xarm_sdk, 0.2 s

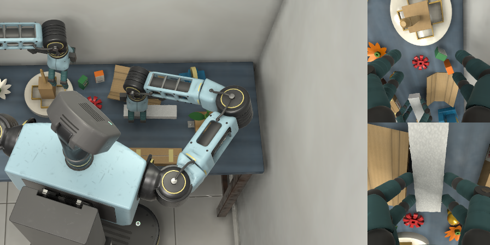R 366 -43 851, 0 0 -100, -95 -31 0, 38, tips 19 -27 131, 19 27 131, -19 27 131, -19 -27 131. L 380 201 951, 0 0 -100, 99 13 0, 74, tips 19 44 131, 19 -46 131, -19 -47 131, -19 46 131. Base. Camera -336 -277 2667, 36 4 -93, 29 -96 7
right.set_servo_cartesian([365.6, -43.1, 851.3, 179.9, -0.1, -72.2])
right.set_gripper_position(289)
right.move_thumb(18.7, -27.3, 130.9)
right.move_index(18.6, 26.9, 130.6)
right.move_middle(-18.6, 26.7, 130.6)
right.move_ring(-18.6, -27.3, 130.7)
left.set_servo_cartesian([380.5, 200.9, 950.5, -179.9, 0.0, 97.4])
left.set_gripper_position(560)
left.move_thumb(18.6, 44.1, 131.3)
left.move_index(18.6, -45.7, 131.1)
left.move_middle(-18.6, -47.1, 131.4)
left.move_ring(-18.6, 45.7, 131.1)
base.move(0.0, 0.0, 0.0)

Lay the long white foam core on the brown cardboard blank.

right.set_servo_cartesian([432.1, -45.8, 887.8, 179.8, -0.1, -79.7])
right.set_gripper_position(263)
right.move_thumb(18.7, -26.1, 130.7)
right.move_index(18.6, 24.7, 130.1)
right.move_middle(-18.6, 24.1, 130.5)
right.move_ring(-18.6, -24.7, 130.5)
left.set_servo_cartesian([380.7, 201.1, 950.4, -179.9, 0.0, 97.4])
left.set_gripper_position(402)
left.move_thumb(18.6, 33.1, 131.3)
left.move_index(18.6, -33.7, 131.1)
left.move_middle(-18.6, -36.1, 131.4)
left.move_ring(-18.6, 33.7, 131.1)
base.move(0.1, 0.0, 0.0)
